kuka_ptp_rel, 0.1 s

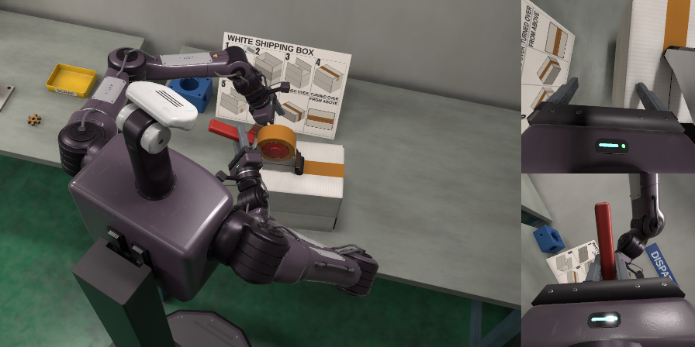R joints 40 36 -99 111 49 -6 -31, 453 78 329, 71 69 14, 18 -37 91, 22. L joints 78 26 -91 71 -54 3 -110, 608 35 216, 18 -43 -88, -90 -44 3, 110. Torso joints 931. Base. Camera -366 -473 1639, 47 27 -84, 54 -84 3

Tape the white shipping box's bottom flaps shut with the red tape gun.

R: PTP_REL {A1 -0.52, A2 -2.38, A3 -0.31, A4 -0.54, A5 0.78, A6 -1.03, A7 -1.58}
R: GRIP(0.0)
L: PTP_REL {A1 0.10, A2 0.03, A3 0.05, A4 0.10, A5 -0.12, A6 0.00, A7 0.09}
L: GRIP(109.5)
SET_torso({t1 -1.1})
